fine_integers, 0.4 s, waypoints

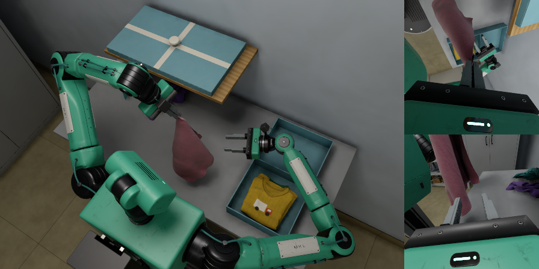R 467 -57 255, -39 91 -14, 92 39 0, 42. L 360 69 506, 25 -36 -90, 89 -27 36, 2. Base. Camera -96 -393 1452, 39 32 -86, 52 -85 -8
46650,-5690,25505,-9905,-14871,-8562,4151,36005,6870,50593,21969,15410,-38,216,0,0,0

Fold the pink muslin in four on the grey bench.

47745,-3114,25092,-7928,-15257,-7174,3901,35957,6868,50580,21964,15414,-43,0,10,-16,3
